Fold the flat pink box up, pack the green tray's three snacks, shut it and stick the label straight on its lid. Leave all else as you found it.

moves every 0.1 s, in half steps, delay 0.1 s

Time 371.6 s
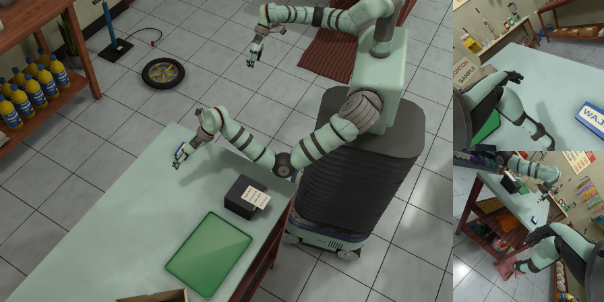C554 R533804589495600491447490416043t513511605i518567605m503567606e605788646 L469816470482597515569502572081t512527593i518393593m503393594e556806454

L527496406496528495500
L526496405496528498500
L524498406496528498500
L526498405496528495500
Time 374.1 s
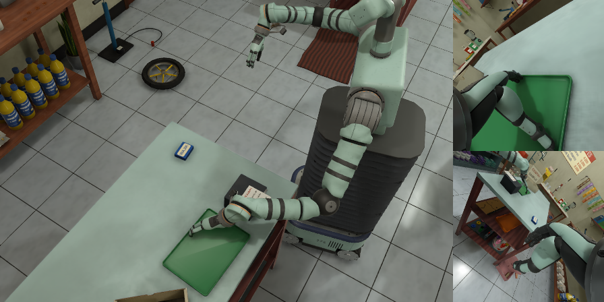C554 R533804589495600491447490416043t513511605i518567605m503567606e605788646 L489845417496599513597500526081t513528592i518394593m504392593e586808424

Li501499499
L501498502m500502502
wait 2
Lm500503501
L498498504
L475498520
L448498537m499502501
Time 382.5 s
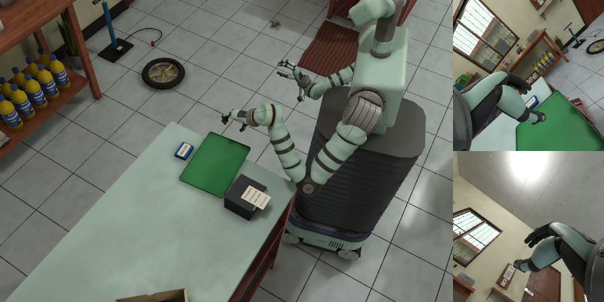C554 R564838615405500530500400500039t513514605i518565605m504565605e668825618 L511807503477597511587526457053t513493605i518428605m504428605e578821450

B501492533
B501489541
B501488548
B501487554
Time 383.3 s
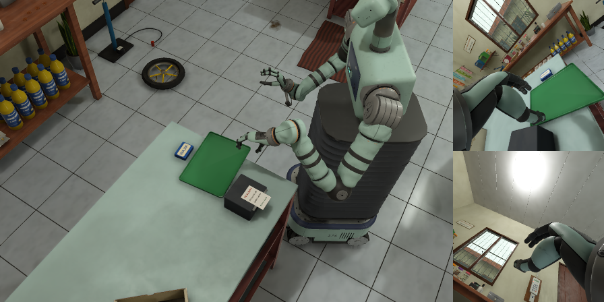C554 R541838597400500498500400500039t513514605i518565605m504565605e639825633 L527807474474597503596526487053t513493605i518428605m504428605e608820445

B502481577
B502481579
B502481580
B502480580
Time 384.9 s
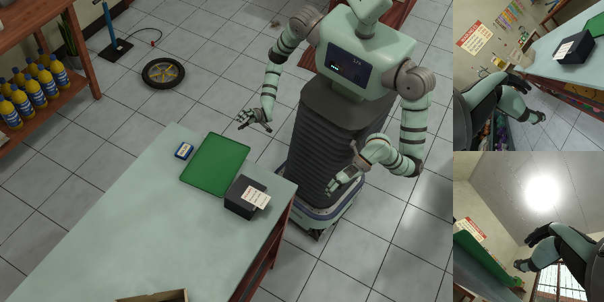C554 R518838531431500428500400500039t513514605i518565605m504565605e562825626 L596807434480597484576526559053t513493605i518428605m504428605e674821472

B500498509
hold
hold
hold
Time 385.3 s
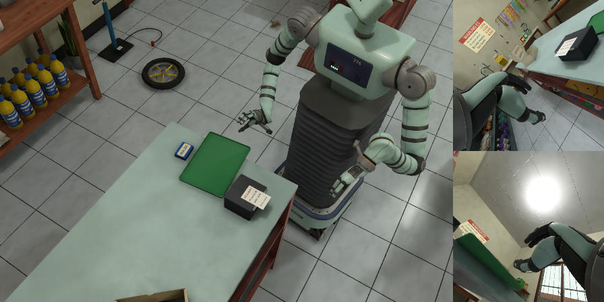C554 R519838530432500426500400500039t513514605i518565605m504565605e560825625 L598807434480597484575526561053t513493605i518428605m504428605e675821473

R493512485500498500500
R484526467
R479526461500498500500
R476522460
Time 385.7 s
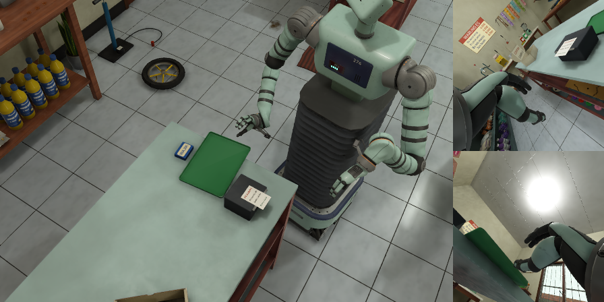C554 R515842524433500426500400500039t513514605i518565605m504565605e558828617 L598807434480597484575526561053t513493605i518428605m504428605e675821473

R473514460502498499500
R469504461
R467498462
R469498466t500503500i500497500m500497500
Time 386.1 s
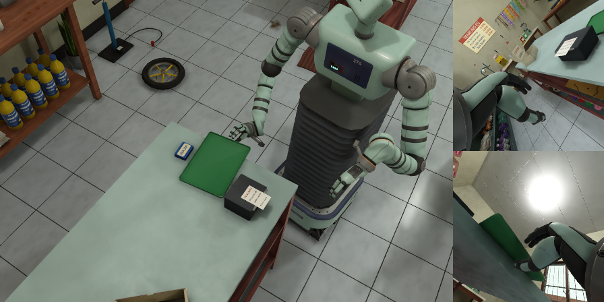C554 R508845515434500425500400500039t513514605i518565605m504565605e553829607 L598807434480597484575526561053t513493605i518428605m504428605e675821473

R481496480t500505500i500495500m500495500
R494496492i500495500m500495500
Rt500505500i500495500m500495500
Rt500504500i500495500m500495500
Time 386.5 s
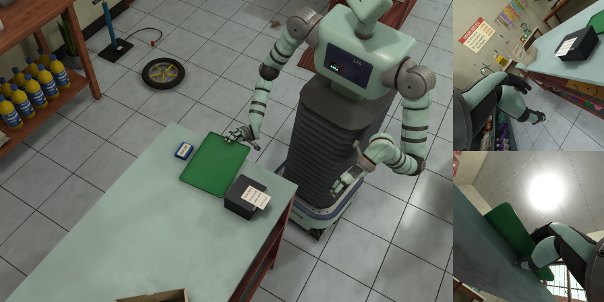C554 R506845512434500425500400500027t513519605i518559605m504559605e552829604 L598807434480597484575526561053t513493605i518428605m504428605e675821473

Rt500505500i500495500m500495500
Rt500505500i500495500m500495500
Rt500505500i500495500m500495500
Rt500505500i500495500m500495500
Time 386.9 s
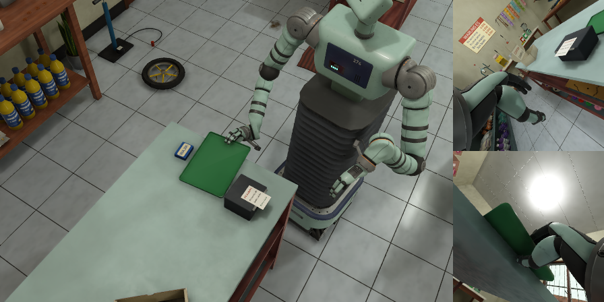C554 R506845512434501425500400500017t513524605i518554605m504554605e552829604 L598807434480597484575526561053t513493605i518428605m504428605e675821473

Rt500505500i500495500m500495500
Rt499505500i500495500m500494500
Rt499505500i500495500m500494500
Rt500505500i500494500m500494500
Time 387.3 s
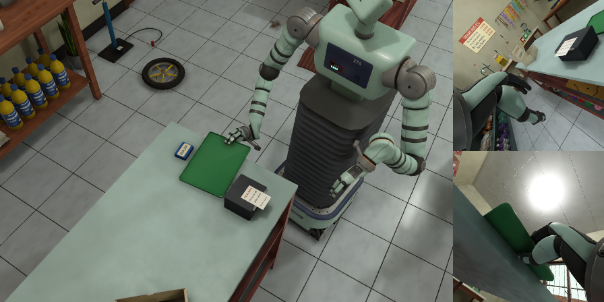C554 R506845512434501425500400500006t513529605i518548606m504547606e552829604 L598807434480597484575526561053t513493605i518428605m504428605e675821473

Ri500494500m500494500
Rt500505498i500497499m500499499
Rt502517493i499491495m500496497
Rt503528486i498484490m500492494
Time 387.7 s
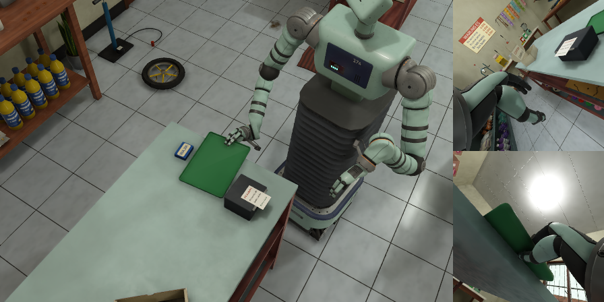C554 R506845512434501425500400500000t513531605i518544606m503544605e552829604 L598807434480597484575526561053t513493605i518428605m504428605e675821473

R501494502498500501500t505532482i498481488m501490494
R501480502495500504500t504530483i498482489
R501466502493500503500t504531483i497481490m501490495
R501460502493500503500
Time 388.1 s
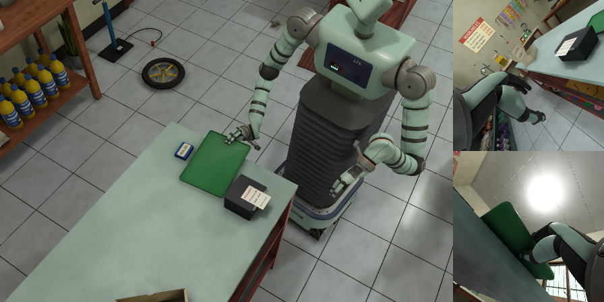C554 R506841512434497425501400503000t513534604i518543605m507544605e552829604 L598807434480597484575526561053t513493605i518428605m504428605e675821473

R501458502491500505500t504530484m498489494
R501458502491500505500
R501458502491500505500e488496504
R501458502491500505500i498482490m497487493
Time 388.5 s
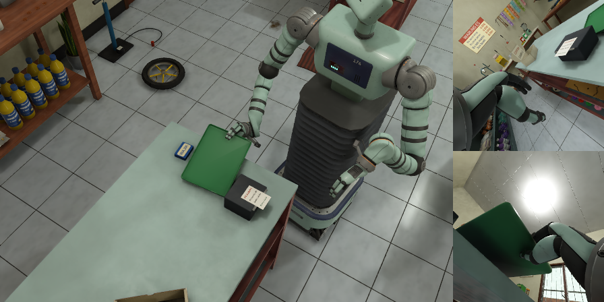C554 R506833512434491426504400508000t512533604i518542605m508545605e551828606 L598807434480597484575526561053t513493605i518428605m504428605e675821473

R500460500491500505500
R501474502
R501488502t509530483i499484491
hold
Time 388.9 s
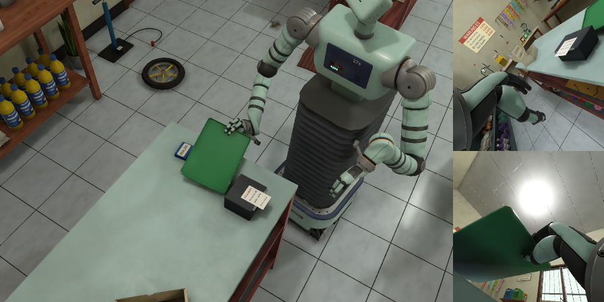C554 R506827512434488426505401512000t509533604i517541604m502546606e550828607 L598807434480597484575526561053t513493605i518428605m504428605e675821473

hold
hold
R501496502497500503500
R502490522498500501500
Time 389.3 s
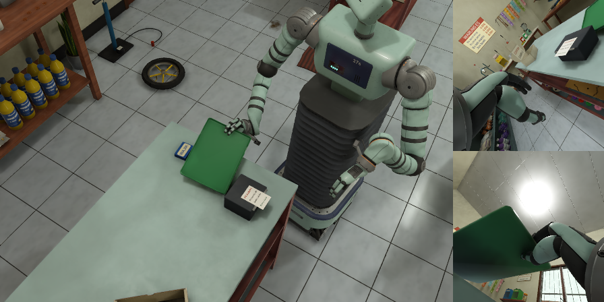C554 R506827512434487426506401512000t509533604i517541604m502546606e550828607 L598807434480597484575526561053t513493605i518428605m504428605e675821473

R504480556502502499500t511531483m502486491
R504470581503502497500
R504468587503502497500
R505470586503504500500i499485492m499485491
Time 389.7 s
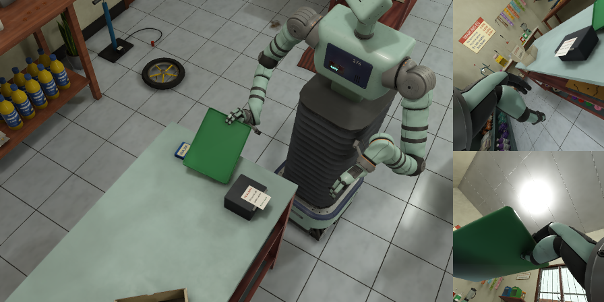C554 R506822529433492427503400508000t510533604i517541604m506546606e552823623 L598807434480597484575526561053t513493605i518428605m504428605e675821473

R506470583503504500500
R506472583503502497500t511531483m499484490
R508476586503502497500e512450575
R512480588503504500500e514446571
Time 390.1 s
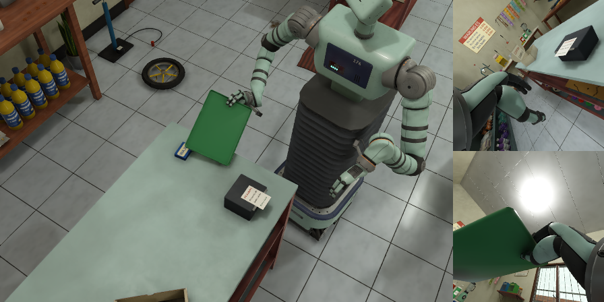C554 R507817546431496427502400504000t510533604i518541604m503546606e555813642 L598807434480597484575526561053t513493605i518428605m504428605e675821472

R515486588504502499500
R518492586503500497500t511531483m502486492
R521496586503502497500
R521496586506502498500
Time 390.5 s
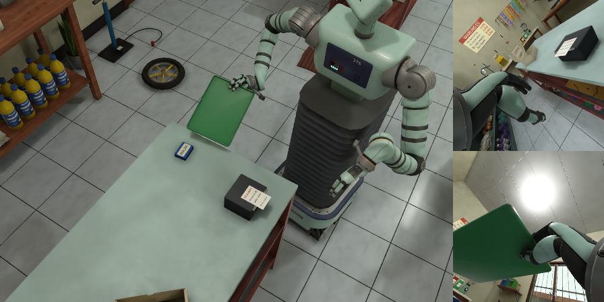C554 R511816565431501428499400499000t511533604i518542604m503545605e560800656 L598807434480597484575526561053t513493605i518428605m504428605e675821473

R522496588506500498500
R521504586507500497500
R518516583511498494500
R513534567517496492500
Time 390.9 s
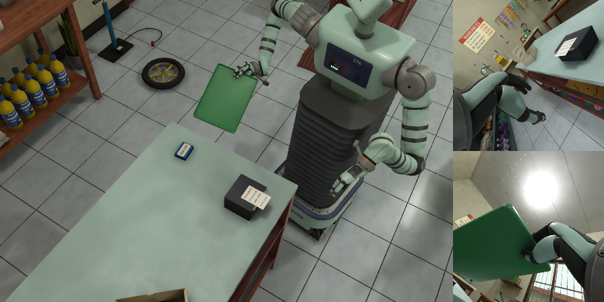C554 R515818584432510428495401491000t511533604i518542604m503545605e566785665 L598807434480597484575526561053t513493605i518428605m504428605e675821473

R507558543524494488500e488474507
R503574526528490487500e476488499
R500580516531490488500t511531482m501485491e469496494
R499580508531488488500e470502491
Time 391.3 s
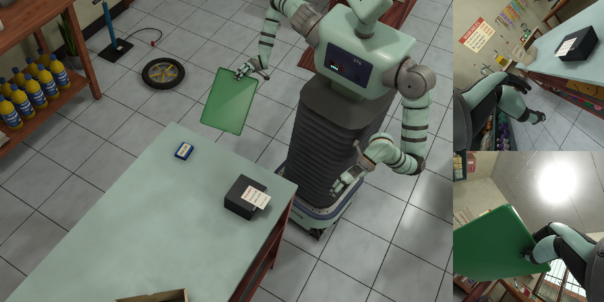C554 R516835591439532428487406469000t511533604i518542604m503545605e561781666 L598807434480597484575526561053t513493605i518428605m504428605e675820473

R500576503531486488500e467506488
R502570493532484489500
R503564482529480492500
R504558473527476496500
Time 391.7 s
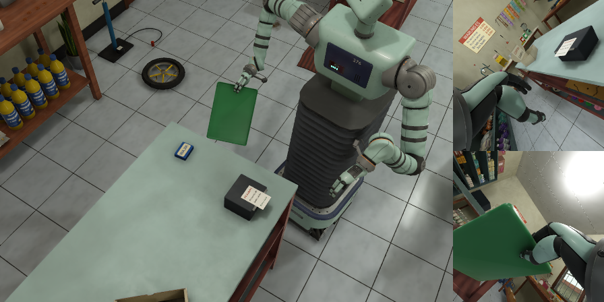C554 R516852589451553431486417446000t512533604i518542604m504545605e554784662 L598807434480597484575526561053t513493605i518428605m504428605e675821473

R505556468527474496500
R506554467527474496500
R506552467527474499500
R505552468527474499500
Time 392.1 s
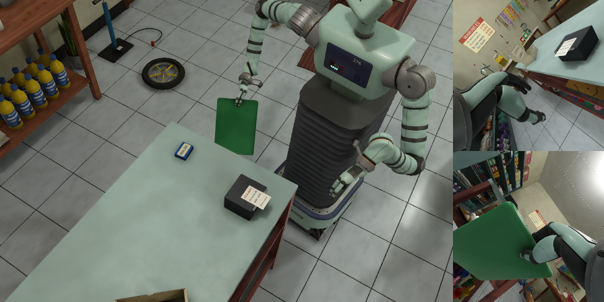C554 R518868581468570436499432426000t513533604i518543605m504544605e545787657 L598807434480597484575526561053t513493605i518428605m504428605e675821473

R504552466527474496500
R507552464526474497500
R509550464524472498500
R514544460521470501500
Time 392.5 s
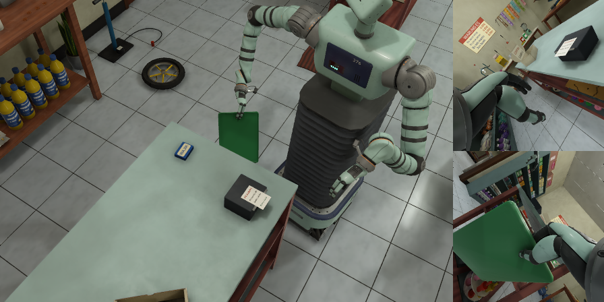C554 R519880574480581445512446417000t514533604i518544605m504543604e536792648 L598807434480597484575526561053t513493605i518428605m504428605e675821473

R519538456518468503500t507530483i498482490m501488492
R525532454517466505500
R528530452513466507500
R528530452512466506500m502490494
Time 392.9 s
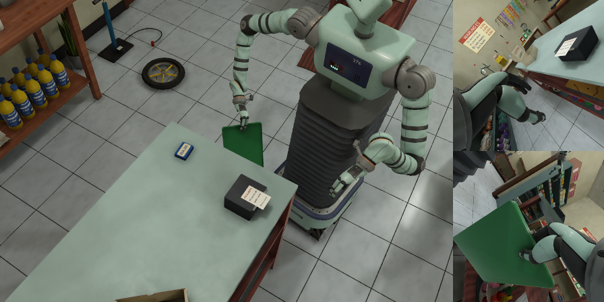C554 R525890562490587452538459417000t516533604i518544605m502541603e528797637 L598807434480597484575526561053t513493605i518428605m504428605e675821473

R529528453512466506500
R529528453512464506500t505530483i498481490m502492495
R528528452512464506500
R528528452512466506500
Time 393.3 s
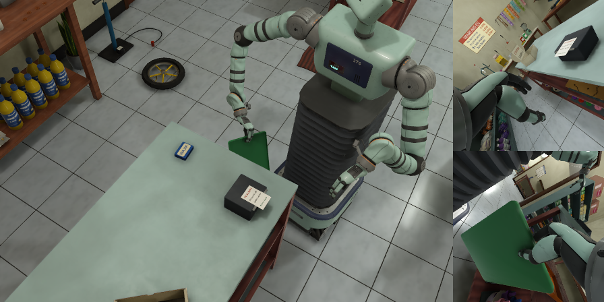C554 R531897553498591458559467426000t516533604i518544605m502541603e521801622 L598807434480597484575526561053t513493605i518428605m504428605e675821473

R529528450512466506500
R521520462509472505500t503530483
R510506484
R504498499501498502500
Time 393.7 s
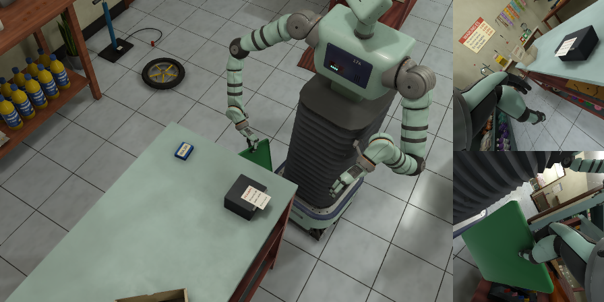C554 R535902546502593464573474437000t516533604i518544605m502541603e518803610 L598807434480597484575526561053t513493605i518428605m504428605e675821473

hold
R501494502
hold
R500496500 B500498501
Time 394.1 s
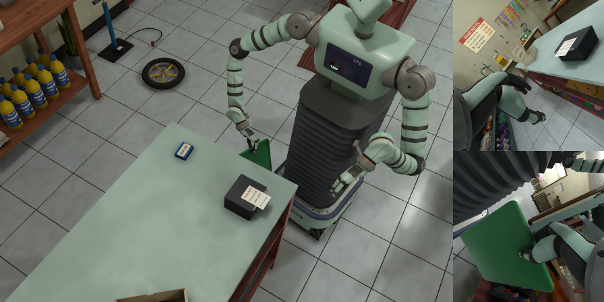C554 R535902546501593464573474437000t516533604i518544605m502541603e518803610 L598807434480597484575526561053t513493605i518428605m504428605e675821473

Rt502530483i498480489 B500492502
B499484502
B499475503
B499466504
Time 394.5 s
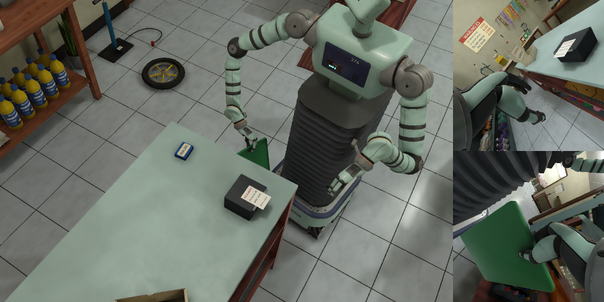C554 R529902550501593464573475437000t515533604i518544605m502541603e513803613 L593807439480597484575526561053t513493605i518428605m504428605e670821478

B499459505
B499453506
B499447507
Rt501530484m502492496 B498442508
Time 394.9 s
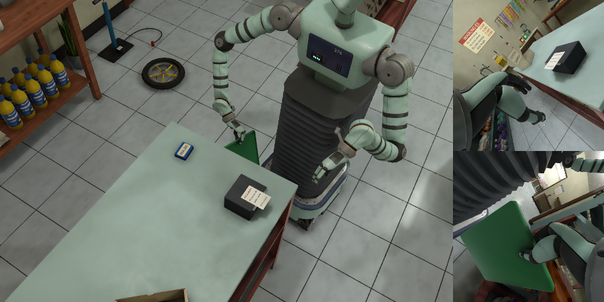C554 R515902561502593464574474438000t515533604i517544605m502541603e496803625 L581807451480597483574526562053t513493605i518428605m504428605e657821492

B498438508
B498434508
B498432509
B498431509
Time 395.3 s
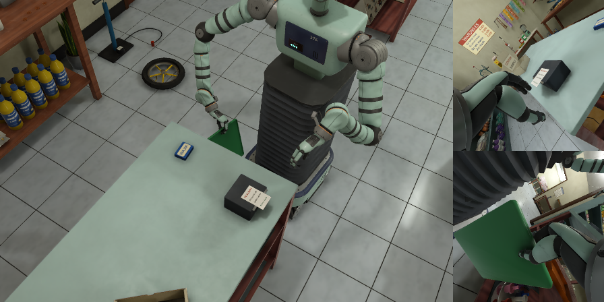C554 R494902578503593464576474440000t515533604i518544605m507542604e473803641 L562807470481597483572526564053t513493605i518428605m504428605e637821512

B498432509
B499434509
B499436508
R503496500502500499500 B498439507
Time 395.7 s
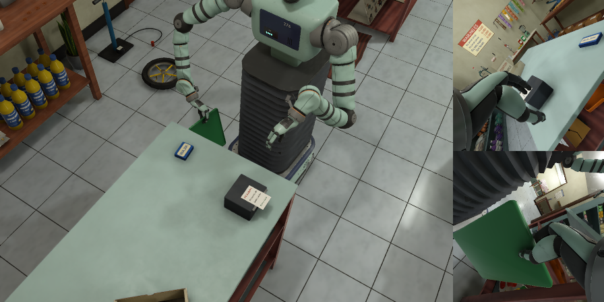C554 R471902594504593464578474442000t514533604i518544605m507542604e449803657 L542807488482597482570526566053t513493605i518428605m504428605e616821532

R503496500 B498444507
B499450507
B499456506
R503494497 B499463505
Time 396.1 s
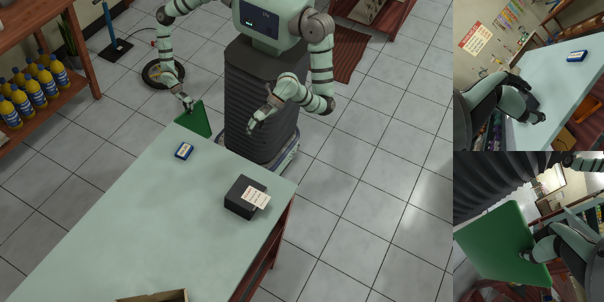C554 R454902607506593465579474444000t514533604i518544605m507542604e430803668 L527807502482597482569526568053t513493605i518428605m504428605e600821548

B499470504
B499479503
B499487501
B500494501
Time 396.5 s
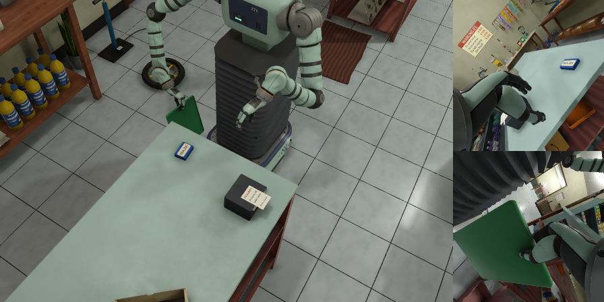C554 R446902612506593465579474445000t514533604i518544605m507542604e422803673 L520807508482597482568526568053t513493605i518428605m504428605e593821554

Rt501530483m497490494 B501495502
B501489505
B501480509
B502471513
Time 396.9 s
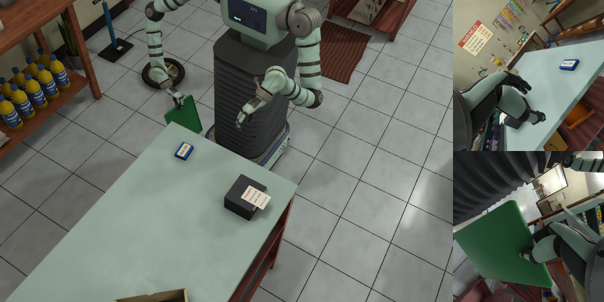C554 R443902612506594465580475446000t514533604i518544605m507542604e417803674 L519807509482597482567526570053t513493605i518428605m504428605e590821558

B502463516
B503456518
B504450521
B504445524
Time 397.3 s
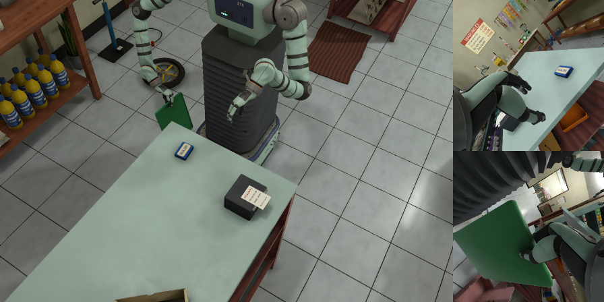C554 R427902617508593465583474450000t514533604i518544605m507542604e399803676 L509807518483597480563526573053t513493605i518428605m504428605e578821570

B504441526
B505437527
B505434528
B505432529
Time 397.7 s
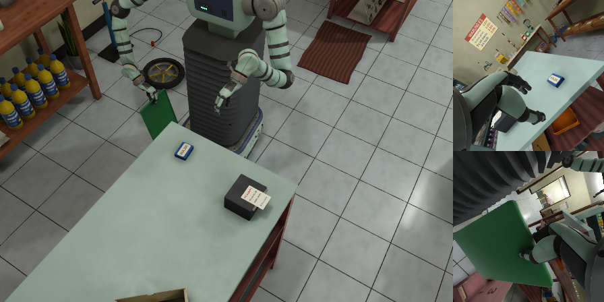C554 R405902621511593466587474457000t514533604i518544605m507542604e372803678 L495807530485597479557526578053t513493605i518428605m504428605e559821587

B506431529
B506432529
B505433529
B505436528
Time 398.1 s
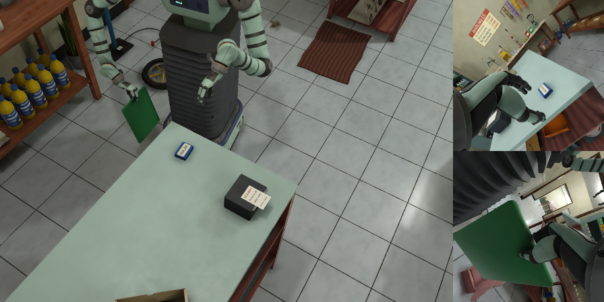C554 R381902624514593467590474466000t514533604i518544605m507542604e343803678 L478807541487597478550526583053t513493605i518428605m504428605e537821604

Rt501531483i498482490m497489493 B505440526
B505444524
B504448522
B503454520
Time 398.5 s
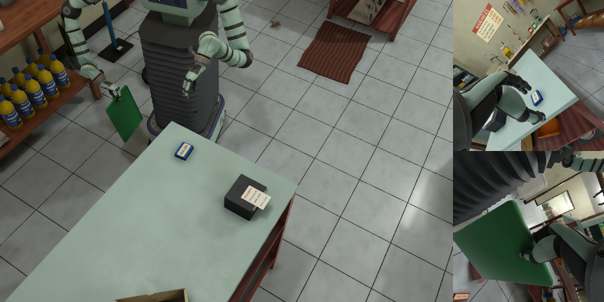C554 R360902624517593469593474473000t514533604i518544605m506543604e318803675 L464807549489597477543526587053t513493605i518428605m504428605e518821617

B502461517
B502469513
B502477510
B501484507
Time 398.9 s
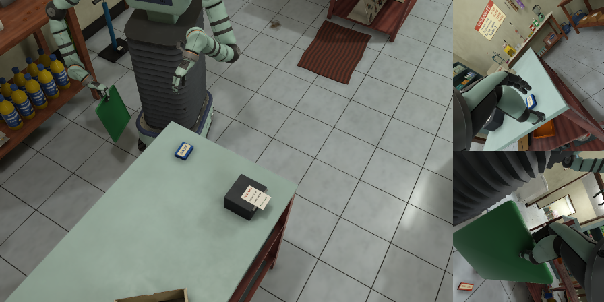C554 R348902624518593469594474477000t514533604i518544605m506543604e304803673 L455807554490597476539526588053t513493605i518428605m504428605e507821623

B500492503
B502495503
B505488510
B510477519
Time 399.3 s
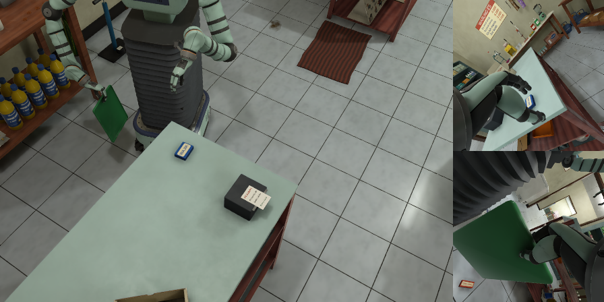C554 R346901623518594470594475478000t514533604i518544605m506543604e300803670 L455807554490597476537526589053t513493605i518428605m504428605e503821625

B514466526
B518457533
B522450539
B525445543
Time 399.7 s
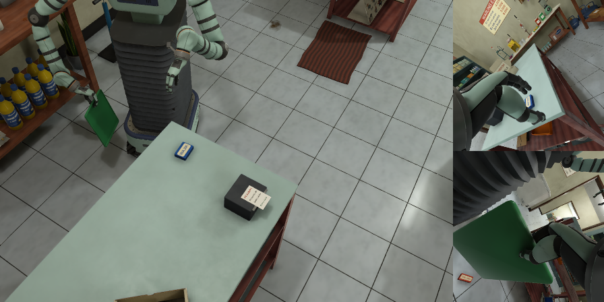C554 R333902611522593472596474488000t514533604i518544605m506543605e283803654 L447807554493597475529526592053t513493605i518428605m504428605e489821629

B525443545
B525443545
Rt503531483i497483491 B525445544
B523449541
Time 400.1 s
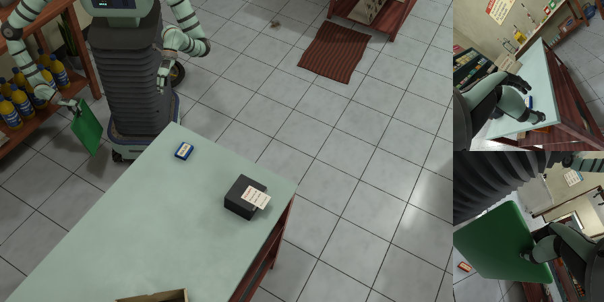C554 R317902594526593475597474501000t514533604i519543605m506543605e261803629 L438807553496597475515526595053t513493605i518428605m504428605e470821633

B520454536
Ri497484492m498488493 B516462529
B512473521
B507483513
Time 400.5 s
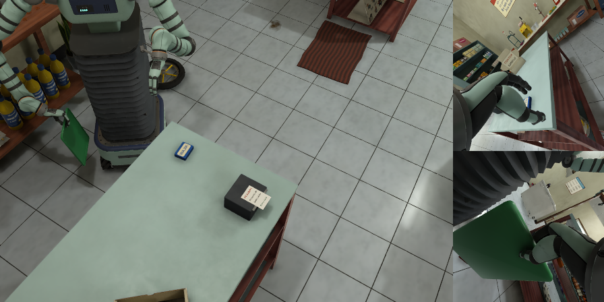C554 R307902579528593478596474511000t514534604i518544605m505543605e249803611 L431807550499597475506525597053t513493605i518428605m504428605e456821634

Rt503530483i498482490m499489493
hold
hold
Ri498481490m500490495
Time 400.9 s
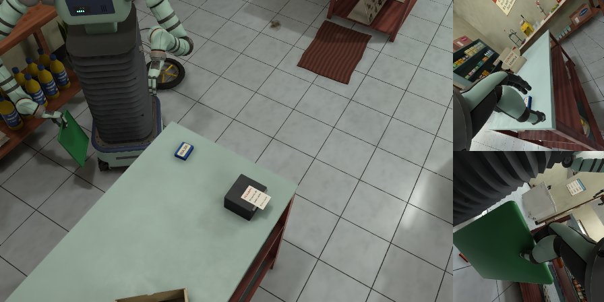C554 R307902579528593477596474511000t513534604i517544605m504543604e248803609 L432807551499597474506526596053t513493605i518428605m504428605e455821634

hold
hold
Ri497483491m498486491
hold
